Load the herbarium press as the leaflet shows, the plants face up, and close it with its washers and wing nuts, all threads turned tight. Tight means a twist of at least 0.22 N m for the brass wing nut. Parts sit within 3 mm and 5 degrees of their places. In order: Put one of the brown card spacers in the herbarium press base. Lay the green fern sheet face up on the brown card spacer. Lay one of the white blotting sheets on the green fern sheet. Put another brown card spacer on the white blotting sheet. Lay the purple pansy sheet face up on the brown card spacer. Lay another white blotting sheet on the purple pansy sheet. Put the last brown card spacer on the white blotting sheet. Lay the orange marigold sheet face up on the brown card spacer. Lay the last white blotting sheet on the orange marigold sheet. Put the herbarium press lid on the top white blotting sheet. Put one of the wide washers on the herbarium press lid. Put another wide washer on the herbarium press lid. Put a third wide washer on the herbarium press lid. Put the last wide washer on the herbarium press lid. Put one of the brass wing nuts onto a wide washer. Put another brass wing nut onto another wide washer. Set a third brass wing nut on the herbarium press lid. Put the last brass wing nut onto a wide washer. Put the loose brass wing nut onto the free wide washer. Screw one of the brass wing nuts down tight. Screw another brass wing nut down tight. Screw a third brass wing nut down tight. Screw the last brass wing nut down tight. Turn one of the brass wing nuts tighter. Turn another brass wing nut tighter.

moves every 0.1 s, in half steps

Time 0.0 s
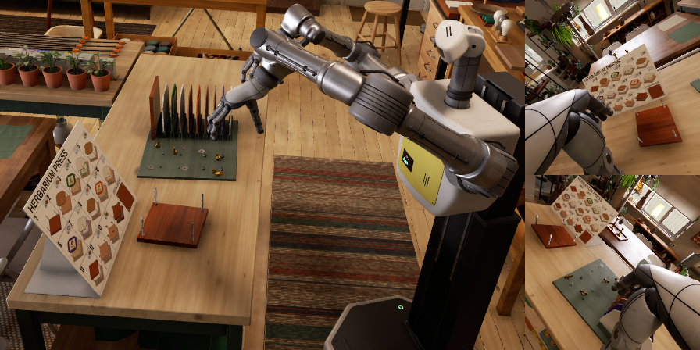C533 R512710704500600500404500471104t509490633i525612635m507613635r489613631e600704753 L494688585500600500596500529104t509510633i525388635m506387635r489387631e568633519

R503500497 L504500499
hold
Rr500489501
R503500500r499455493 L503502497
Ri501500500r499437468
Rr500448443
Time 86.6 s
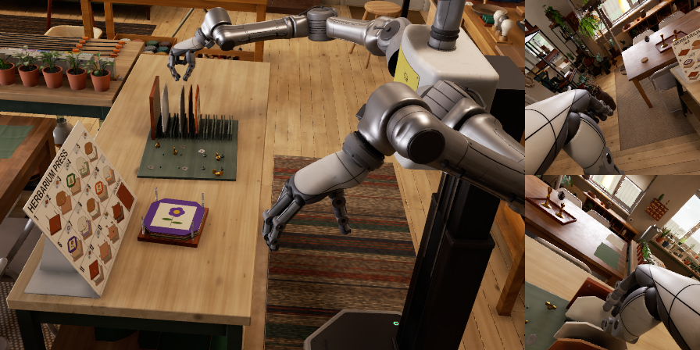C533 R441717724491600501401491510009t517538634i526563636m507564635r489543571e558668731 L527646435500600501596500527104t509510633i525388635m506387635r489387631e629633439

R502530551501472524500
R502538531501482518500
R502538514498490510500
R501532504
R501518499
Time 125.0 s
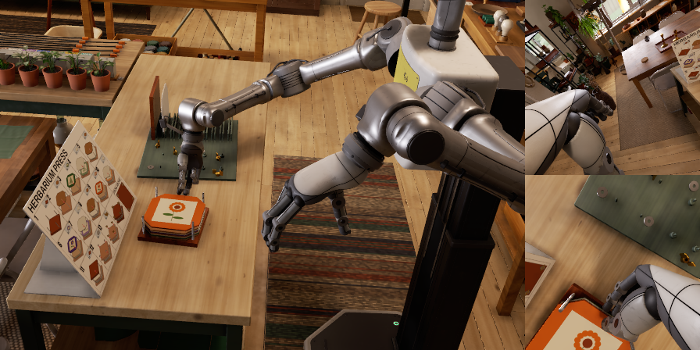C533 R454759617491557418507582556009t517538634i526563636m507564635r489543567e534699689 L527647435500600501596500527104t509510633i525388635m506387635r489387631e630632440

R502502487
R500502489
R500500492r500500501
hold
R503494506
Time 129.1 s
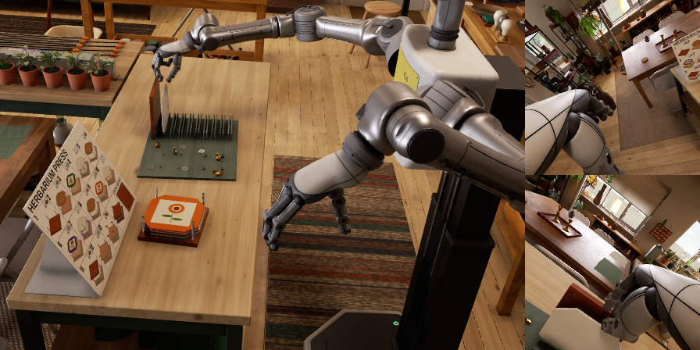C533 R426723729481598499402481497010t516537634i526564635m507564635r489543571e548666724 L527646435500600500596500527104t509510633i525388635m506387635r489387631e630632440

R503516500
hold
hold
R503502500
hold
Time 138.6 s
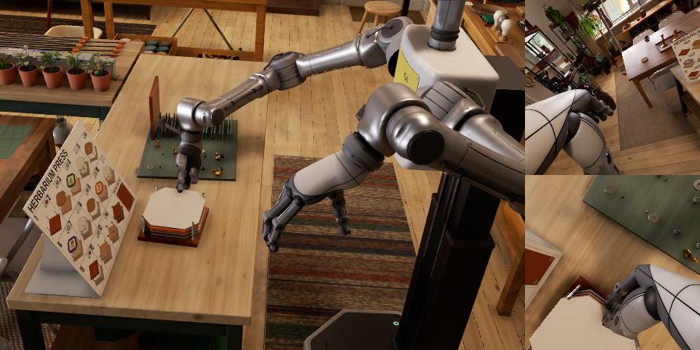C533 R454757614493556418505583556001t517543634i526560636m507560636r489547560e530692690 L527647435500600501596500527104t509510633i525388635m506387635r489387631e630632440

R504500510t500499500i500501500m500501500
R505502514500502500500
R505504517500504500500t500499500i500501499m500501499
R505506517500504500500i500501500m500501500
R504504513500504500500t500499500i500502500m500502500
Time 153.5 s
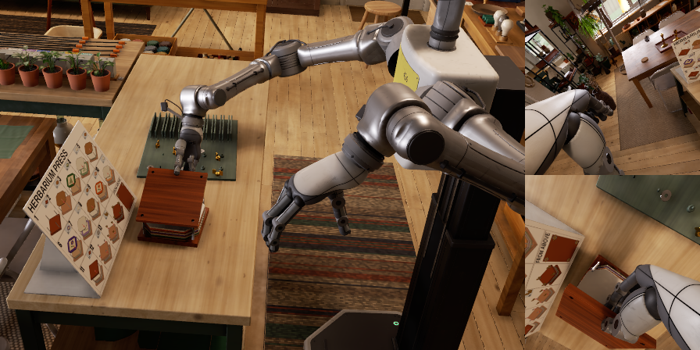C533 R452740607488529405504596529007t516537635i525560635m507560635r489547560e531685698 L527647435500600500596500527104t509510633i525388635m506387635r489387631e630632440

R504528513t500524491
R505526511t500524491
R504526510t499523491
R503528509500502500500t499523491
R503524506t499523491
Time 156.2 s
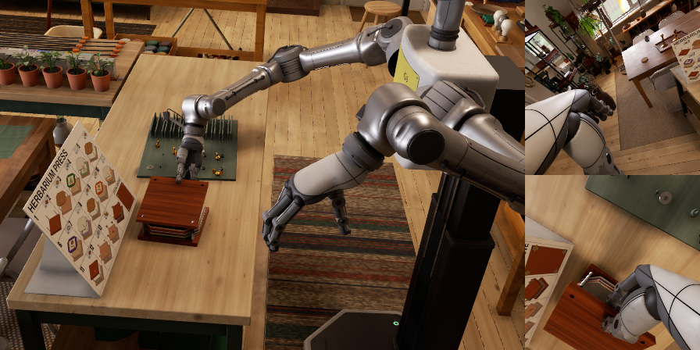C533 R453750612487531406504595531007t517538634i525561636m508561636r489547560e533689698 L527647435500600500596500527104t509510633i525388635m506387635r489387631e630632440

R501510501507500499500t498521493
R503512500507500499500t498521492
R503512500508500500500t498521492m498490495
R501510499510500499500t498521492
R501510501511500497500t498520492
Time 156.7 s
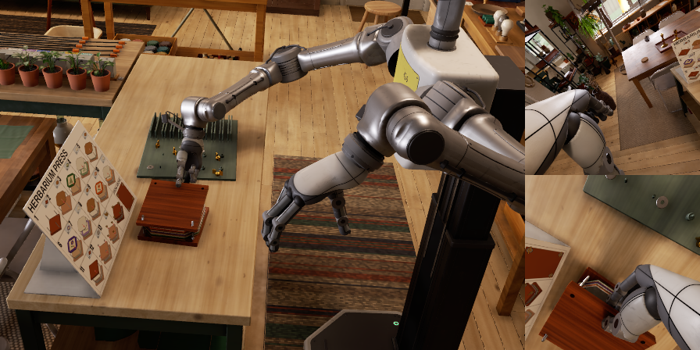C533 R453753612488539409505592538007t517539634i525562636m507562636r489547560e532689696 L527647435500600500596500527104t509510633i525388635m506387635r489387631e630632440

R503510500513500499500t498520492m499489495
R501510499513500499500t498520493
R501508499511500497500t498519493
R501508499509500497500t498519493
Rt498519493i497485494m499488494
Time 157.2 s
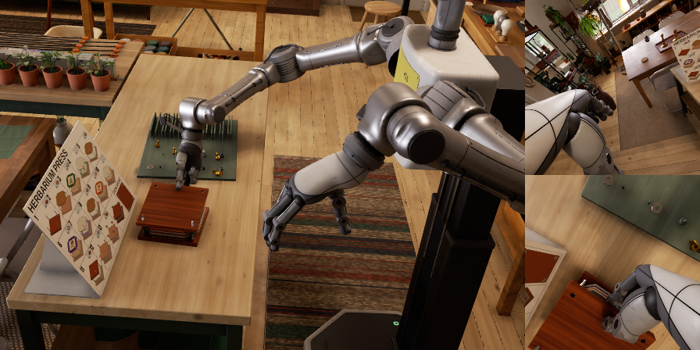C533 R453755612488547412507588546007t517540634i526562636m507563637r489547560e529687693 L527646435500600500596500527104t509510633i525388635m506387635r489387631e630632440

Rt497519493
R503502500501500501500t497519493
Rt497518493
Rt497518494
Rt498514496i498489496m499490496
R503504500t499505499i500496499m500497499
R501504501t500500499i500501500m500501500
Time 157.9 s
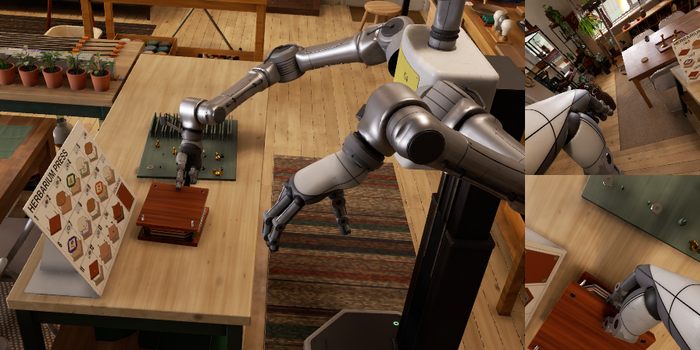C533 R453755612488547413506588547008t517539634i526563637m507563637r489547560e529688693 L527646435500600500596500527104t509510633i525388635m506387635r489387631e630632440

R503506506t500499500
R504506510i499500500
R504508513t500499500i500501500m500501500e497492503
R502508514t500498500i500503500m500504500
R502508514t500497499i500504499m500507500
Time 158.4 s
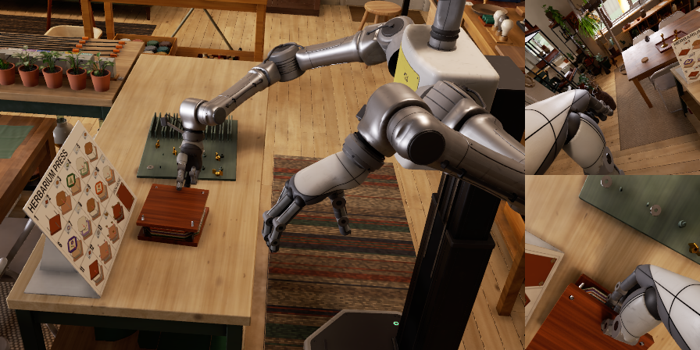C533 R453756613488548413506588547012t516536634i525564637m507563637r489547560e529687694 L527647435500600501596500527104t509510633i525388635m506387635r489387631e630632440

R503510511i500505500m500507500
R503510511t500499500m500507501
R504506513t500501500i500504500
R505496517t500502500m500501500
R505486520i500500499m500499499r500498504
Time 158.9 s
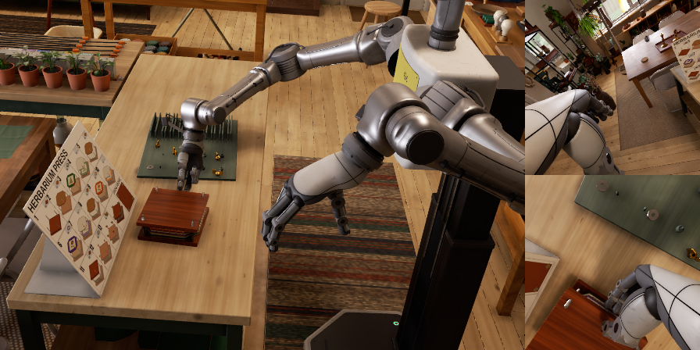C533 R453758617488548413506588547020t516535633i525570636m507571637r489547560e531687696 L527647435500600501596500527104t509510633i525388635m506387635r489387631e630632440

R504466518t500500501i500498500m500497499r500497507
R504450516m500497499r500497507
R502452514r500499506
R501464507i500499500m500498500r500500504
R501482504m500499500
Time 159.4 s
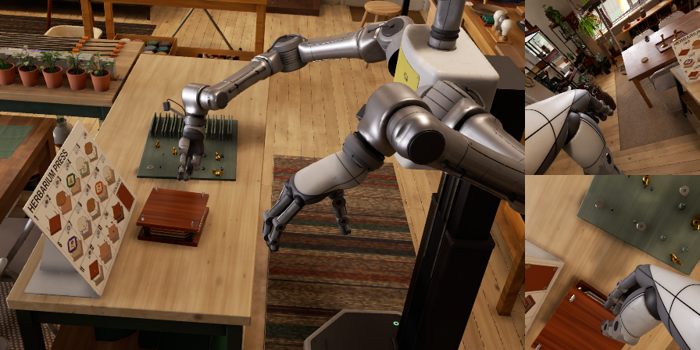C533 R454747621488548413506588547017t516535634i525568636m507568635r489544570e531682701 L527646435500600501596500527104t509510633i525388635m506387635r489387631e630632440

R501494501
Rr500500501
hold
Rt500499500
Rt499495501i500506501m500496497
Rt497482502i498521503m499485484
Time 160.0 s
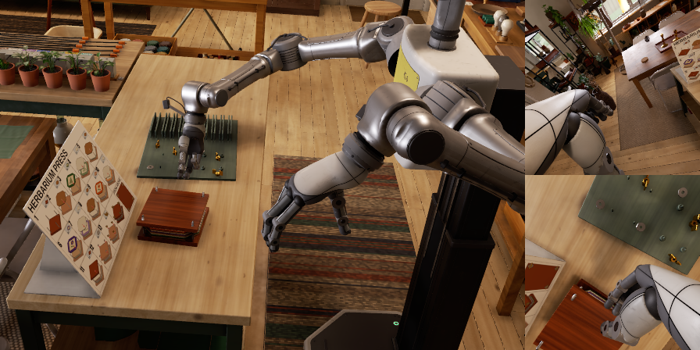C533 R454746621488548413506588547021t515531635i525571637m507564633r489544571e531681701 L527647435500600500596500527104t509510633i525388635m506387635r489387631e630632440

Rt495468501i498534501m499478464
Rt494465498i494535497m499488457
Rt496473497i494523496m501497467
Ri494511497m501501483
Rm501500492
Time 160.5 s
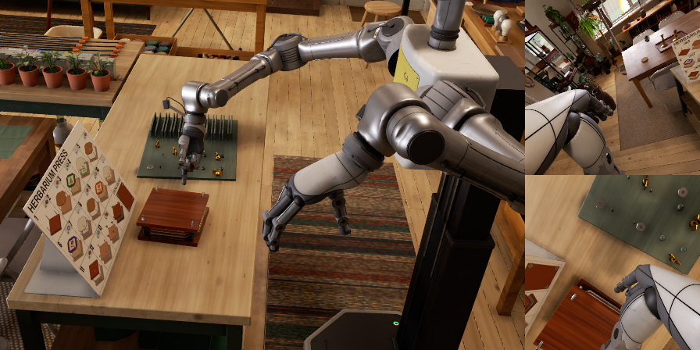C533 R454746621488548413506588547073t509491633i518612635m506548584r489544571e531681701 L527647435500600500596500527104t509510633i525388635m506387635r489387631e630632440

hold
R500500503500498500500t501503501i500498501
R493494507504490499500t501507500i500495501
R483486508510478499500t502510500i500492501
R470478512514466500500t502510500i500491501
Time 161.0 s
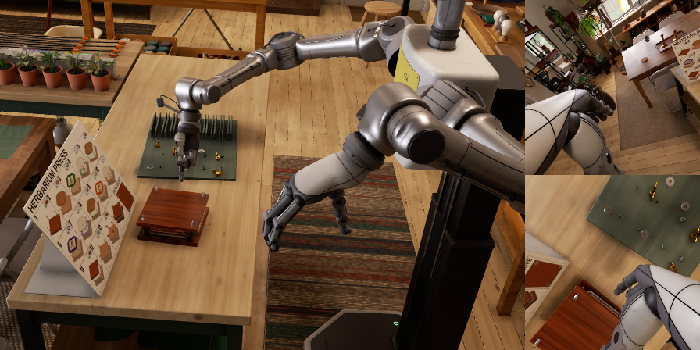C533 R452744621496551414503586551063t510498634i516607635m507547580r489544571e528679699 L527646435500600500596500527104t509510633i525388635m506387635r489387631e630632440

R461472517518456502500t502509500i500490500
R458470520520452503500t502510497i500490499
R458470523521452505500t502510493i499490495
R461470526520452506500t503510491i500490492
R463472527520452509500t502510492i500490490
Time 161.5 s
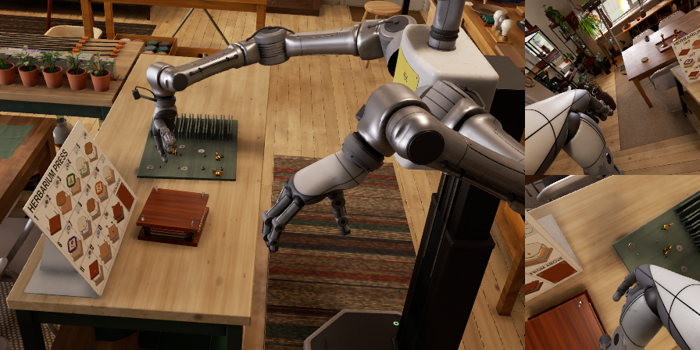C533 R442737628529565430475576560038t513514627i516589631m507547580r489544571e517669682 L527647435500600500596500527104t509510633i525388635m506387635r489387631e630632440

R463476527518452510500t502510495i501491493
R462480530518452513500t502508497i501491496
R465482530517452515500t501505499i501491499
R467482532515452516500i500495500
R468484533514452517500t500503500i500496500
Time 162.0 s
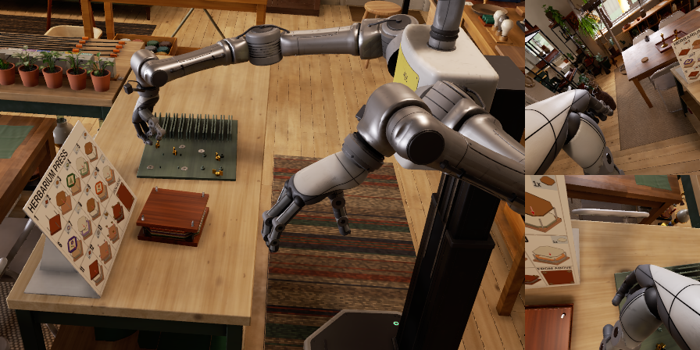C533 R432731636547578459441562551020t515525622i517575624m507547580r489544571e511663667 L527647435500600500596500527104t509510633i525388635m506387635r489387631e630632440

R471488533514454517500t500503500
R480490528510462516500t499498500i500496499
R488494520505472511500t500503499i501492498m500500498r500500498
R495498513504486507500t500501500i500499500m500500501r500499500
Rt500506499i500498499m500500499r500500499
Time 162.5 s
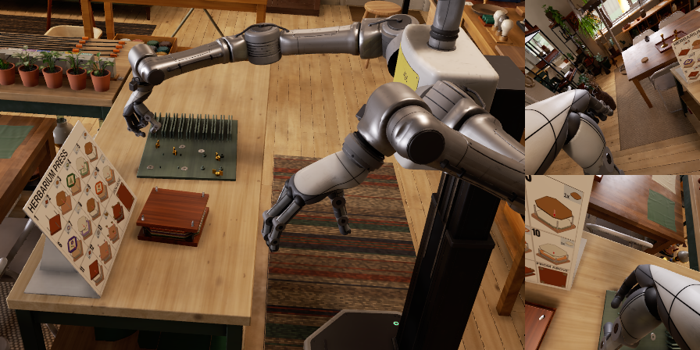C533 R426729643547586480421551534014t516528622i518569623m507547579r489544570e510661664 L527646435500600500596500527104t509510633i525388635m506387635r489387631e630632440

Rt500501500i499504501m500500501r500500501
hold
hold
hold
hold
R507500502
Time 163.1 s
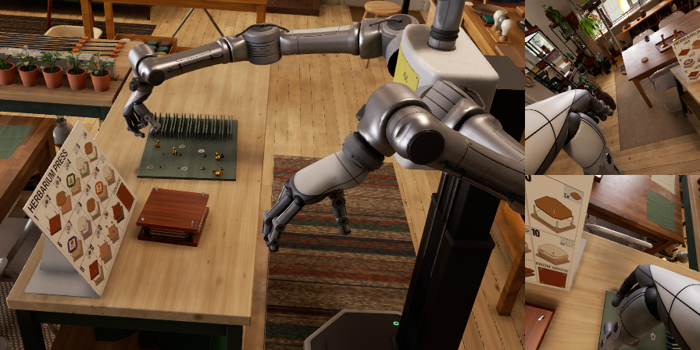C533 R426729643547586480421551534015t516529622i518572624m507547580r489544571e510661665 L527647435500600500596500527104t509510633i525388635m506387635r489387631e630632440

hold
hold
hold
R503504503 L503504503e490502498
R503516503e497506491 L503516503e490514498
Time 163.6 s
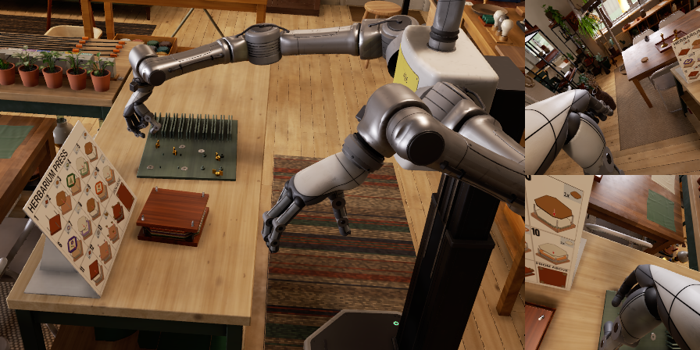C533 R426730643547586480421551534015t516529622i518572624m507547580r489544571e510662665 L527647435500600500596500527104t509510633i525388635m506387635r489387631e630633440

R504530502e496520493 L503530503e492528497
R504542502e497538491 L503542503e493538498
R506554503e499550487 L503552503e496542498
R504552504e499546487 L501550501e497538500
R504546502e497540489 L503546503e496536498
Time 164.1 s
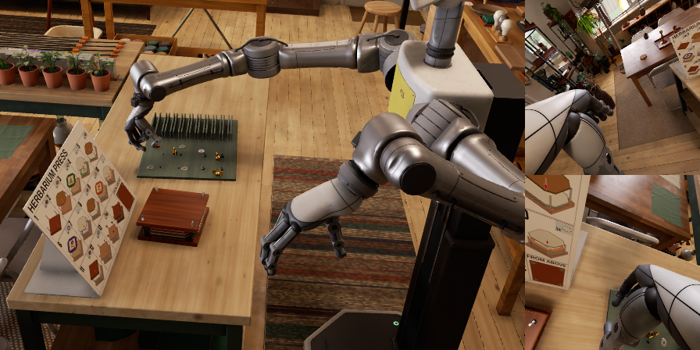C533 R426741643547586480421551534015t516529622i518572624m507547580r489544571e510672665 L527659435500600500596500527104t509510633i525388635m506387635r489387631e630644440

R504542502e497540489 L504544502e494536500
R504540502e499540490 L503540503e493536498
R504538502e499538490 L503538503e493534498
R504536502e497536491 L503536503e493532498
R504534502e497534494 L503534503e492532500
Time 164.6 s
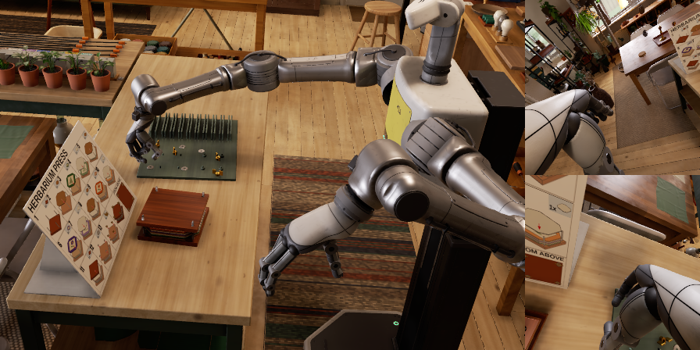C533 R426752643547586480421551534015t516529622i518572624m507547580r489544571e510683665 L527670435500600500596500527104t509510633i525388635m506387635r489387631e630655440

R504524502e499528496 L503524503e489528497
R503510503e499512493
hold
hold
hold
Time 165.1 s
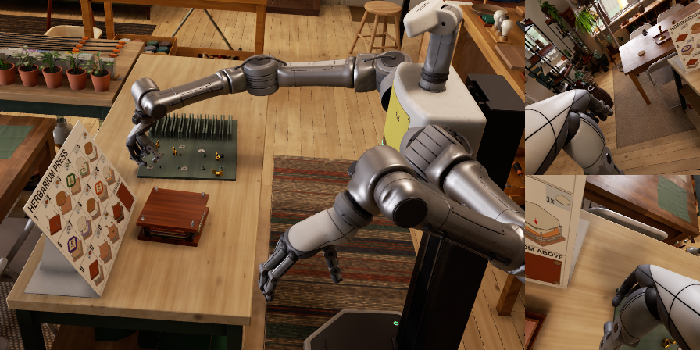C533 R426755643547586480421551534015t516529622i518572624m507547580r489544571e510686666 L527673435500600500596500527104t509510633i525388635m506387635r489387631e629659439

hold
R496492504501490504500
R487482510501476510500
R480474516502464514500
R477472522504456518500
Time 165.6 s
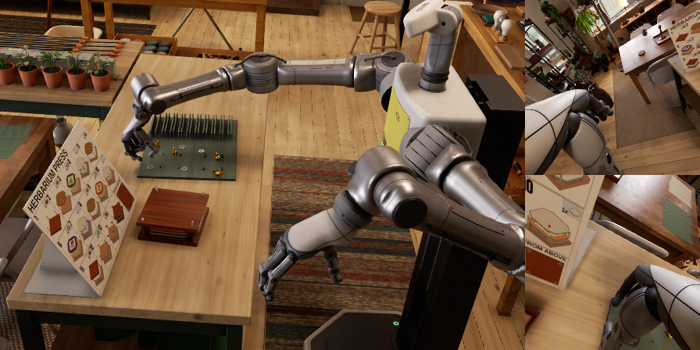C533 R422751646543590491412544518015t516529622i518572624m507547580r489544571e510685666 L527673435500600501596500527104t509510633i525388635m506387635r489387631e629659439

R478474526501452521500
R481482532501450521500
R485490536498452521500
R491496537495452521500
R496504537494452520500
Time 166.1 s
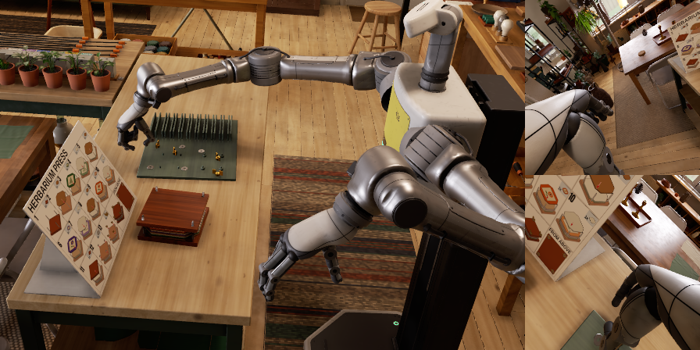C533 R416748655524597507407525474015t516529622i518572624m507547580r489544571e513684678 L527673435500600501596500527104t509510633i525388635m506387635r489387631e629659439

R500512538494452520500
R506518536491450520500
R513524534488450520500e515518536
R520532533487456518500
R523540527487462515500
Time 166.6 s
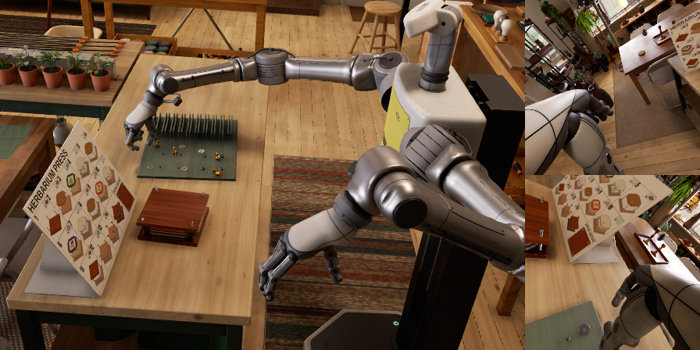C533 R418754664504600504425506434015t516529622i518572624m507547580r489544571e519689690 L527673435500600501596500527104t509510633i525388635m506387635r489387631e629660439

R521548519490474510500
R515550510491486505500
R510542504
R507532502
R503516500
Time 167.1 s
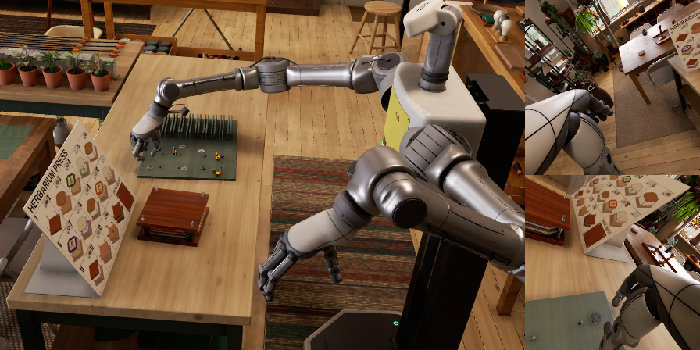C533 R420765666500600499432500427015t516529622i518572624m507547580r489544571e521697690 L527673435500600501596500527104t509510633i525388635m506387635r489387631e629660439

hold
hold
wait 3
R501500501
hold
hold
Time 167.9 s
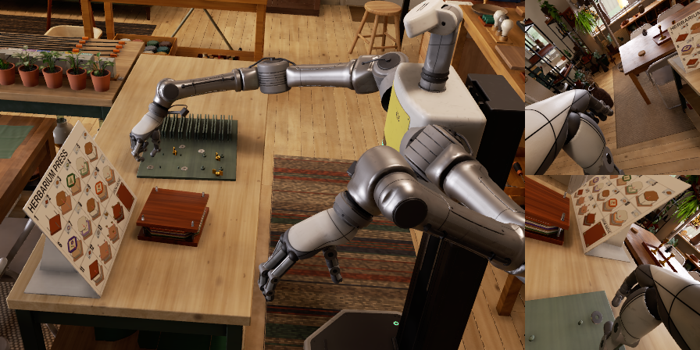C533 R420765666501600499431500427015t516529622i518572624m507547580r489544571e520697689 L527673435500600500596500527104t509510633i525388635m506387635r489387631e629660439

hold
R506508497
R510514493501500501500
R514522492
R516526493
R510526496
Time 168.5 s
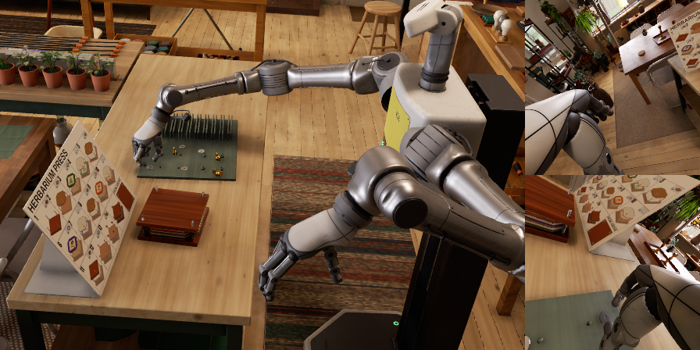C533 R422769664500600500432500427015t516529622i518572624m507547580r489544571e522700692 L527673435500600501596500527104t509510633i525388635m506387635r489387631e629660439

R504520499
R503514500
R503510500
R504506502
hold
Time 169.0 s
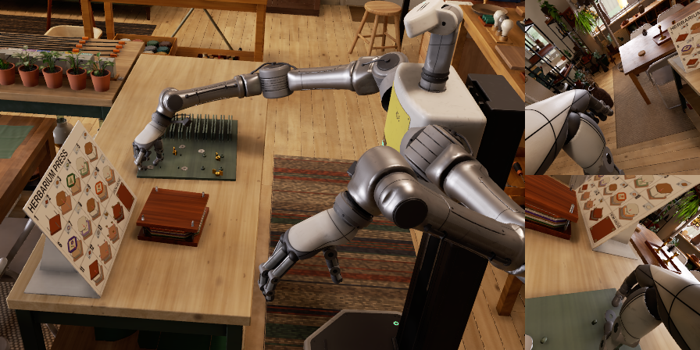C533 R422772663500600500431500427015t516529622i518572623m507547580r489544571e522701690 L527673435500600501596500527104t509510633i525388635m506387635r489387631e629659439

Ri500501501
hold
Rt500501501i500500501
Rt500504501i500496501
Rt501504500
Rt501505500i501495500
Rt501505500i501495500
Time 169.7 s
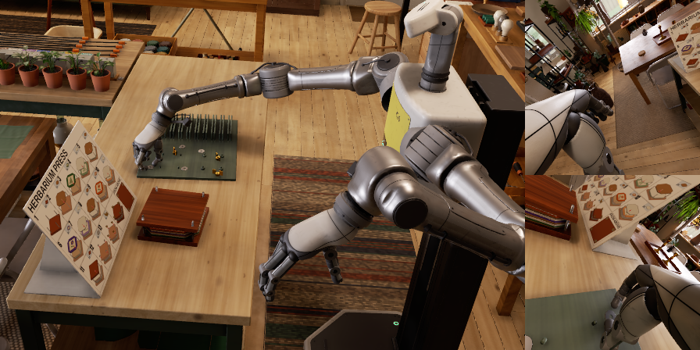C533 R422772663500600500431500427008t517534622i518568623m507547580r489544571e522701690 L527673435500600501596500527104t509510633i525388635m506387635r489387631e629659439

Rt501505500i501495500
Rt501505500i500496501 L503500503
Rt500501500i499500500
Rt500504499i500497499m500500499r500500499
Rt501505498i501495498m500500496r500500497
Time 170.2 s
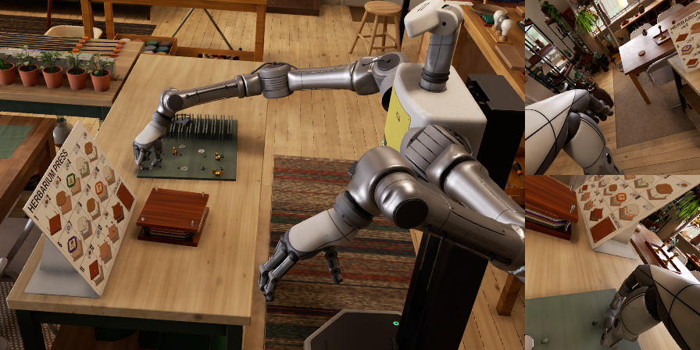C533 R422772663500600500431500427004t517536623i518566623m507547579r489544571e522701690 L527673435500600501596500527104t509510633i525388635m506387635r489387631e629659439

Rt500505498i501495498
R503502503t501506498m500500497r500500497
R503498503m500500497r500500497
R503490503
R504482502m500500497r500500497
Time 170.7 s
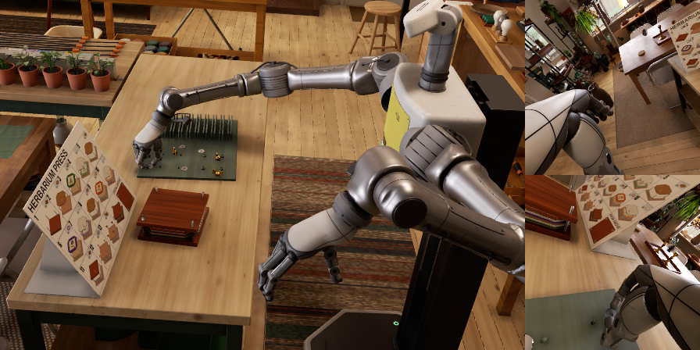C533 R422770663500600500432500427004t517536623i519566624m507547574r489544566e522701691 L527673435500600500596500527104t509510633i525388635m506387635r489387631e629660439

R504480502i501494498m500500497r500501497e498482507
R503480503
R501480501t500505498m500501498r500501498
R503482500
R503488500
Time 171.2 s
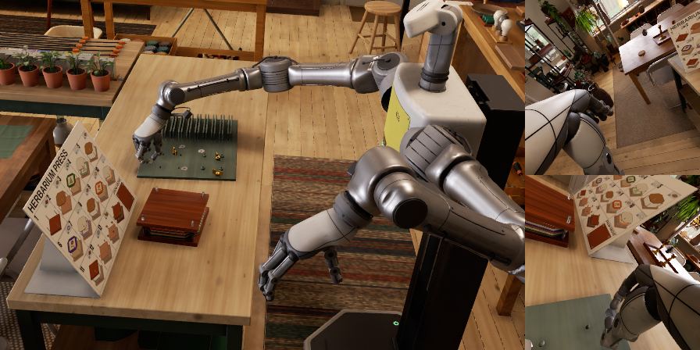C533 R422765663500600500432500427005t517536622i519566624m507548570r489545562e523698694 L527673435500600501596500527104t509510633i525388635m506387635r489387631e629660439

hold
hold
R503502503
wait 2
R509478489500496503500
R515452472500494503500
